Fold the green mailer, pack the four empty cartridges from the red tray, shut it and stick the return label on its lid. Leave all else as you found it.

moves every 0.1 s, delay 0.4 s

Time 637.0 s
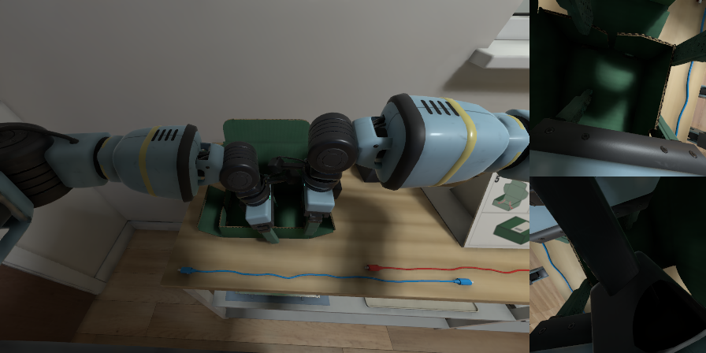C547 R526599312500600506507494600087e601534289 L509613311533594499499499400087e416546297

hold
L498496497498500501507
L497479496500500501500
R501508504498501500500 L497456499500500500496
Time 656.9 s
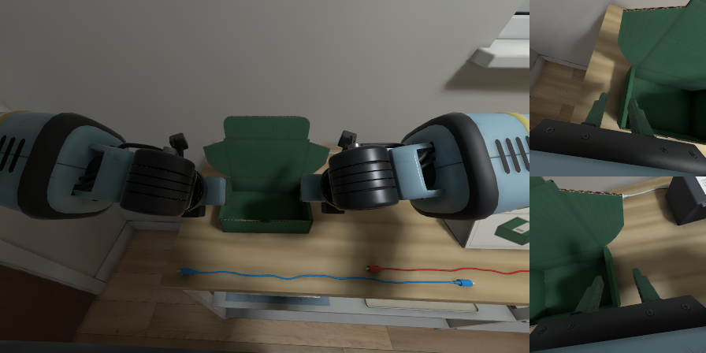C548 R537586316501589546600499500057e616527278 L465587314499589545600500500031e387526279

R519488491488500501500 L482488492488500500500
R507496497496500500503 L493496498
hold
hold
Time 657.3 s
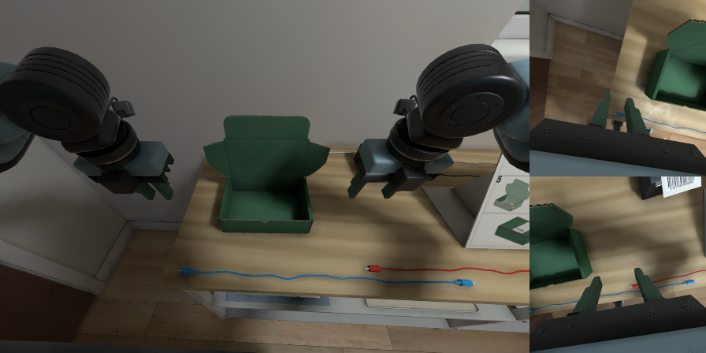C547 R555574307500599511600500500058e625523269 L448576305501599511600499500026e377524268

hold
hold
hold
hold
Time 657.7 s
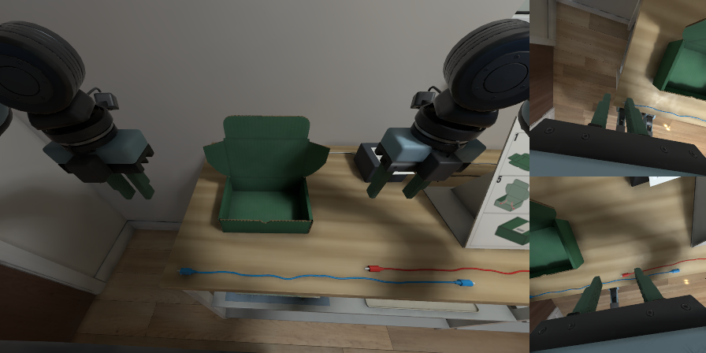C548 R559571305500600501600500500058e627523266 L443572303501600500600499500026e375523266

hold
B500498500
B500497500
B499495500
B499494500
B499492500
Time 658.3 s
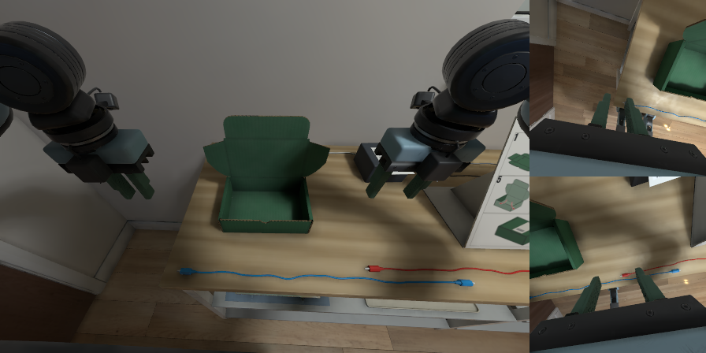C548 R559571305500600501600500500061e627523267 L443573303501600500600499500026e375523266

B499490500
B499489500
B499488500
B499486500
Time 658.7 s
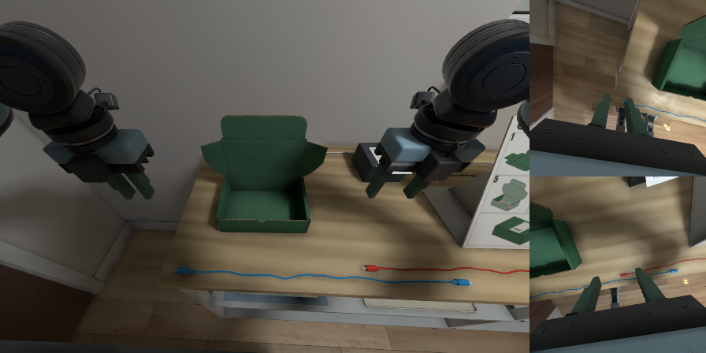C548 R559571305500600501600500500061e627523267 L443573303501600500600499500026e375523266

B499484500
B499483500
B498482500
B498480500
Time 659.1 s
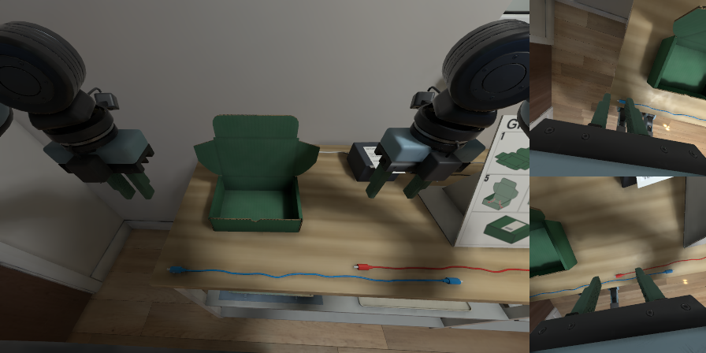C548 R559571305500600501600500500061e627523267 L443573303501600500600499500026e375523266

B498478500
B498477500
B498476500
B498475500
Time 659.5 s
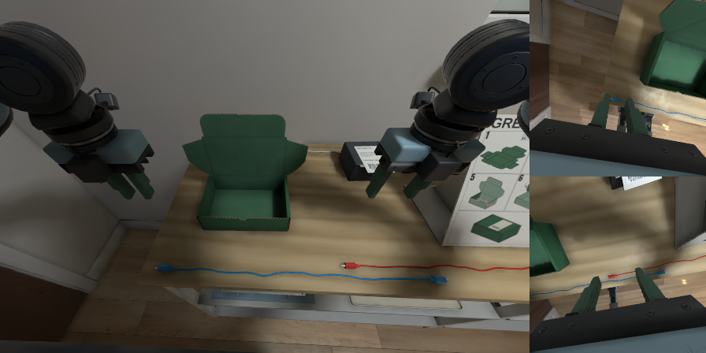C548 R559571305500600501600500500061e628523266 L443573303501600500600499500026e376523266

B498474501
B498472501
B497471500
B497470500
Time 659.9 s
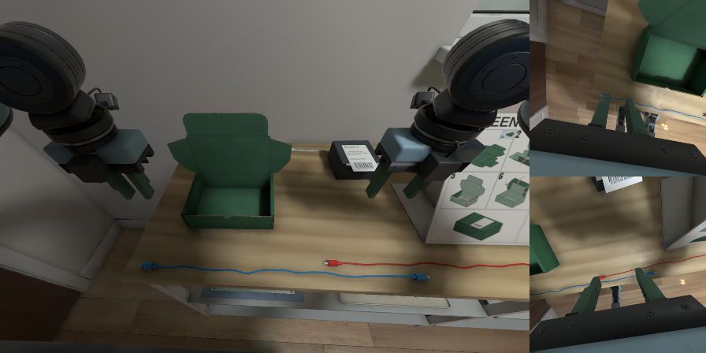C548 R559571305500600501600500500061e629523266 L443573303501600500600499500026e377523266

B497469500
B497467500
B497467500
B497466500
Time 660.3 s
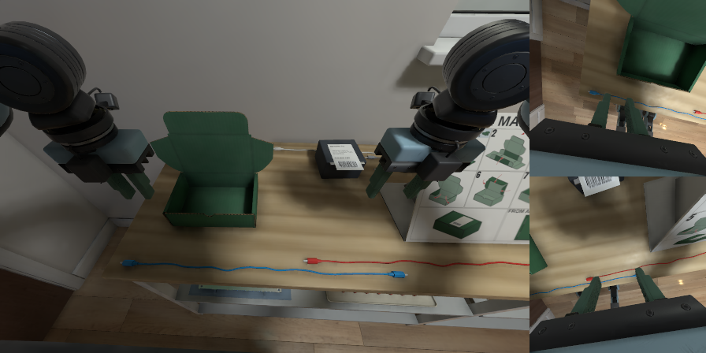C548 R559571305500600501600500500061e629523266 L443573303501600500600499500026e377523266

B497465500
B497464500
B497463500
B497462500
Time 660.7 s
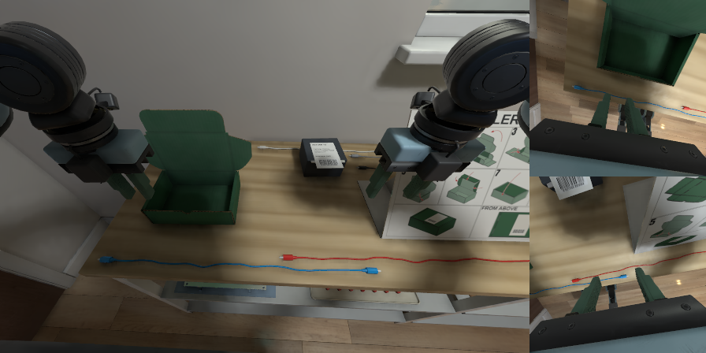C548 R559571305500600501600500500061e627523267 L443573303501600500600499500026e375523266

B497462500
B497462500
B496461500
B496460501
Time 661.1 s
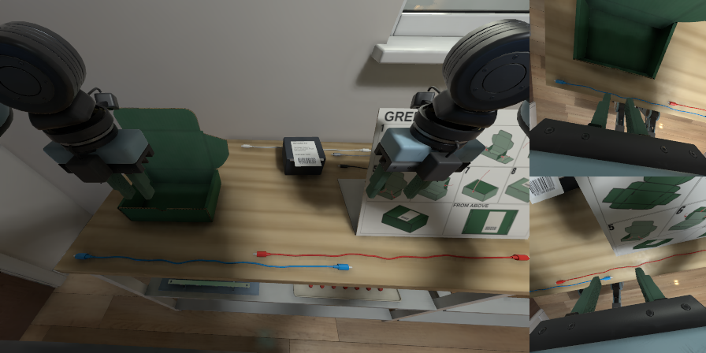C548 R559571305500600501600500500061e629523266 L443573303501600500600499500026e377523266

B496460501
B497459500
B497459500
B497459500
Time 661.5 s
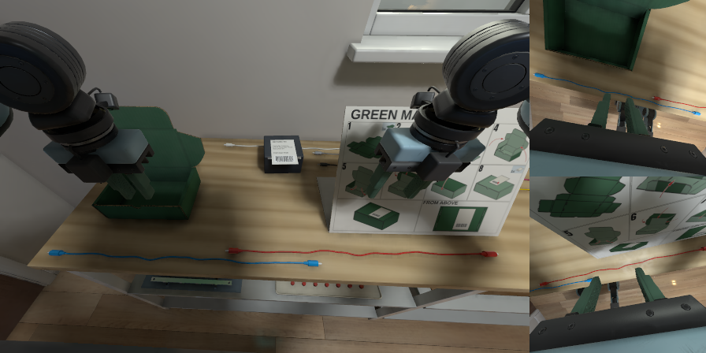C548 R559571305500600501600500500061e627523266 L443573303501600500600499500026e375523266

B496459500
B496458500
B496458500
B496458500
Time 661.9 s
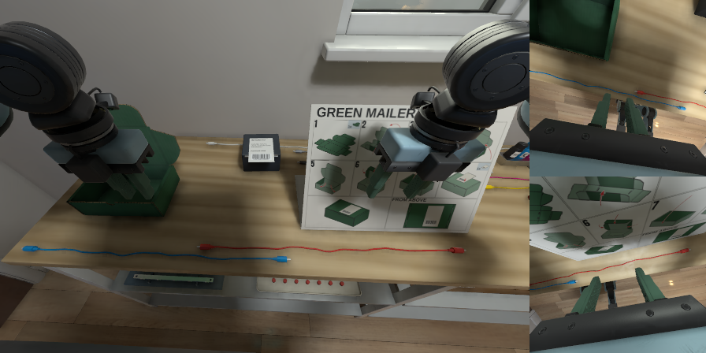C548 R559571305500600501600500500061e627523267 L443573303501600500600499500026e375523266

B497459500
B497459500
B496459500
B496459501
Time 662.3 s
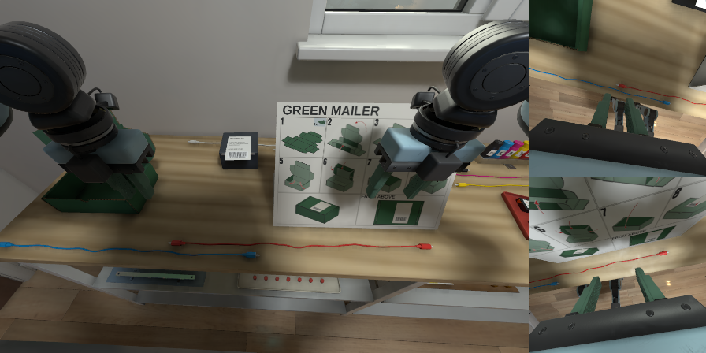C547 R559571305500600501600500500061e627523267 L443573303501600500600499500026e375524266

L500500499 B496459501
B497460500
B497460500
B497460500
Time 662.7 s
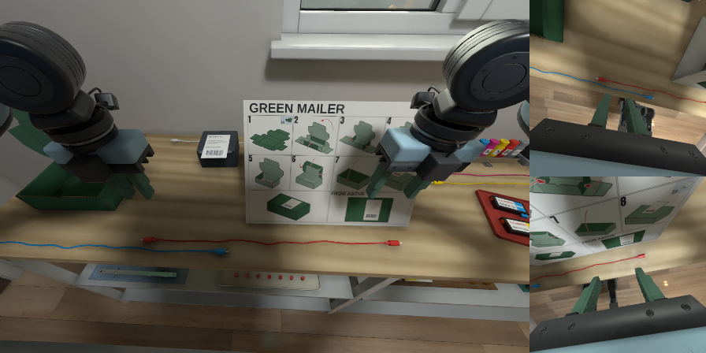C548 R559571305500600501600500500061e627523266 L443573303501600500600499500026e375523266

B496461500
B496462500
B497463500
B497463500
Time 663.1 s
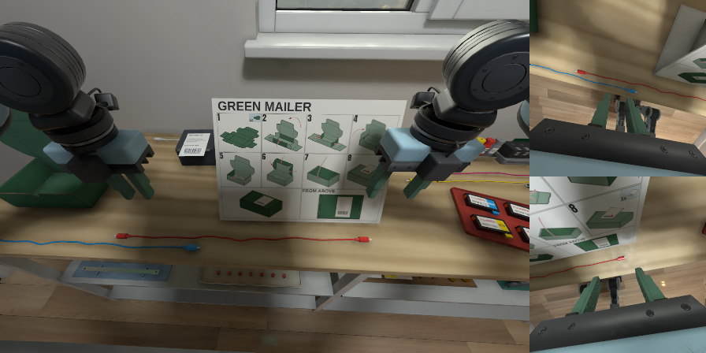C548 R559571305500600501600500500061e629523266 L443573303501600500600499500026e377523266

B497464500
B497465500
B497466500
B497466500
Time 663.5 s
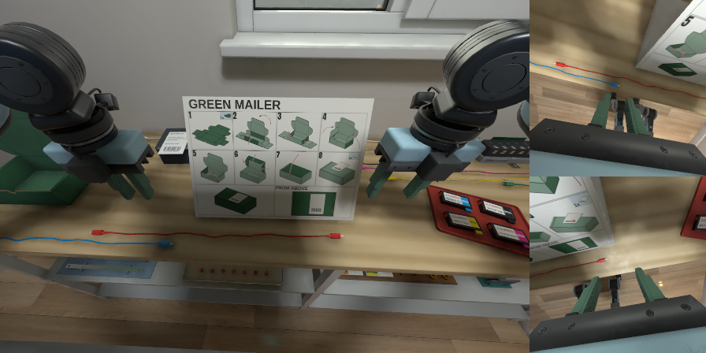C547 R559571305500600501600500500061e627523267 L443573303501600500600499500026e375524266

B497467501
B497468501
B497470500
B498471500
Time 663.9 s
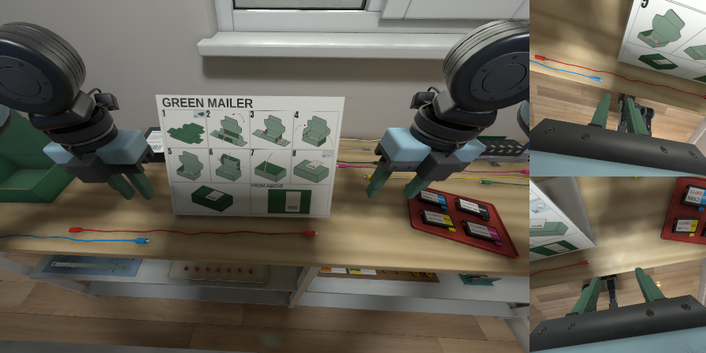C547 R559571305500600501600500500061e629523266 L443573303501600500600499500026e377524266

B498472500
B498473500
B497474500
B498476500
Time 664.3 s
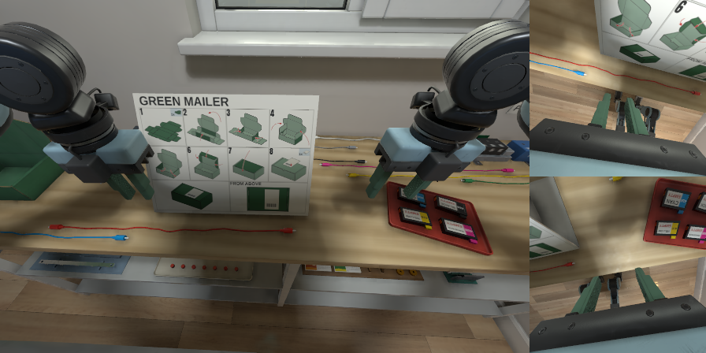C547 R559571305500600501600500500061e627523267 L443573303501600500600499500026e375524266

B498477500
B498478500
B498480500
B498482500
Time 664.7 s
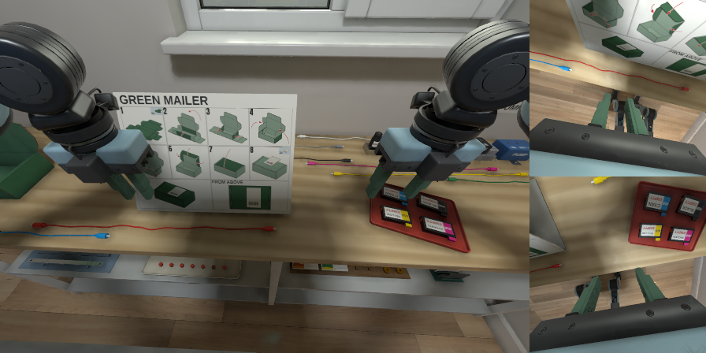C548 R559571305500600501600500500061e628523266 L443573303501600500600499500026e376524266

B499483500
B499484500
B499485500
B499487500
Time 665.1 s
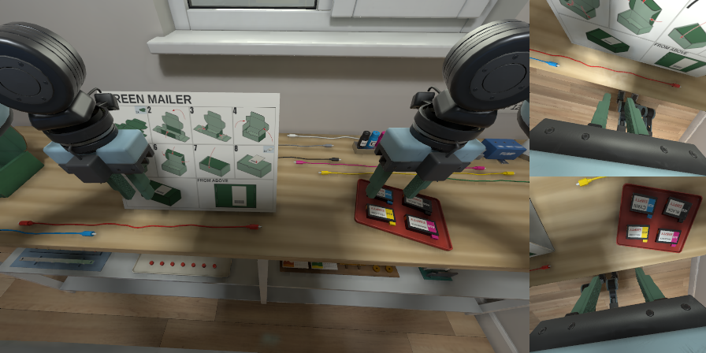C547 R559571305500600501600500500061e628523267 L443573303501600500600499500026e376524266

B499489500
B499490500
B499492500
B499493500
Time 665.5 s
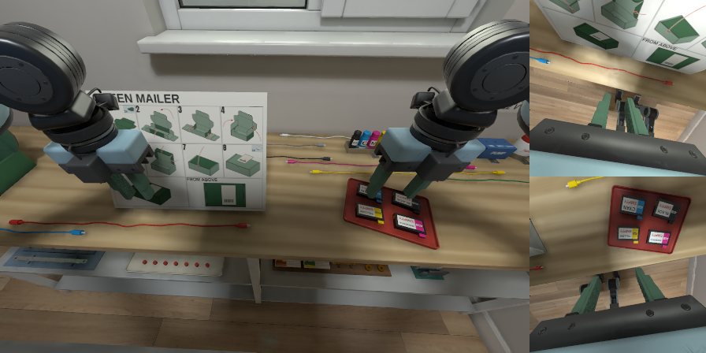C548 R559571305500600501600500500061e627523266 L443573303501600500600499500026e375523266

B499495500
B500497500
hold
hold
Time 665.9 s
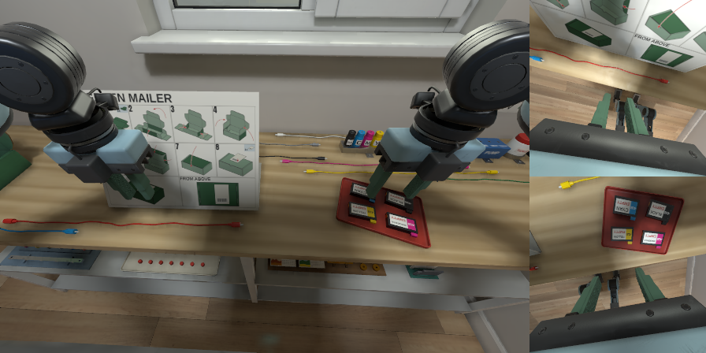C548 R559571305500600501600500500061e627523267 L443573303501600500600499500026e375524266

hold
hold
hold
hold
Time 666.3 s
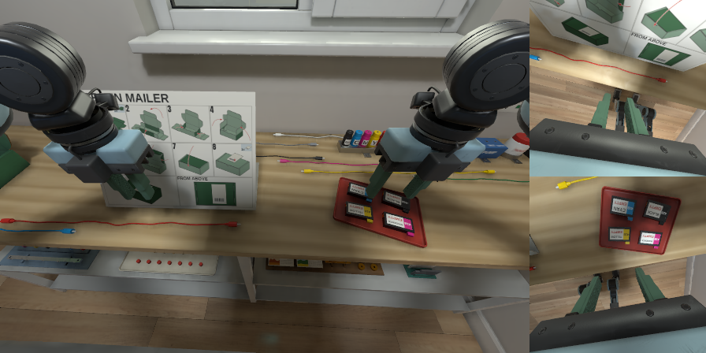C548 R559571305500600501600500500061e627523267 L443573303501600500600499500026e375524266

R505508515500508500512
R509518530500515500522
R511535534499517500500
R510548530500515499500
R506550518500509499500e496518508
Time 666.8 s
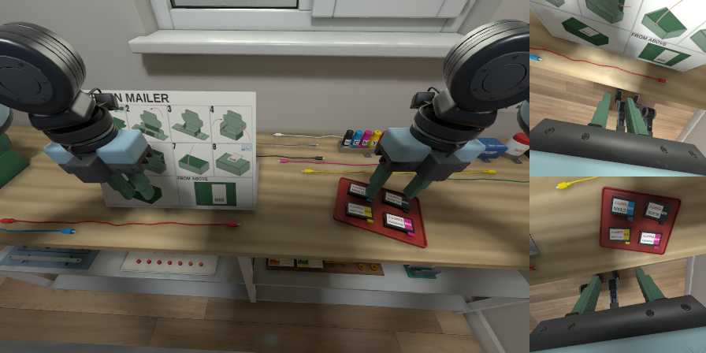C548 R560571305500600501600500499061e627524267 L443573303501600500600499500026e375524266

R502542506e498513504
R500524500501501500500
R500509499
hold
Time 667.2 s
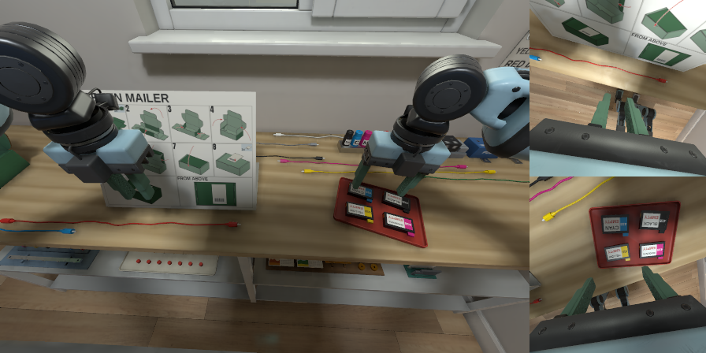C548 R563584318500600500597500478083e625529271 L443573303501600500600499500026e375523266

hold
hold
hold
hold
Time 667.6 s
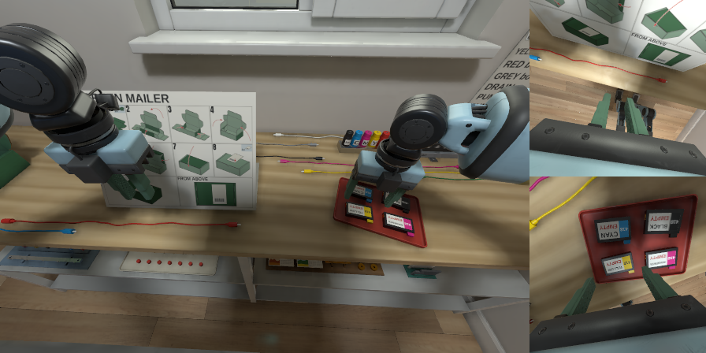C547 R564596320500600500597500474083e624533272 L443573303501600500600499500026e375524266

R499499501
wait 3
R501513501
R502526503
R502529503
R501524502500499500500
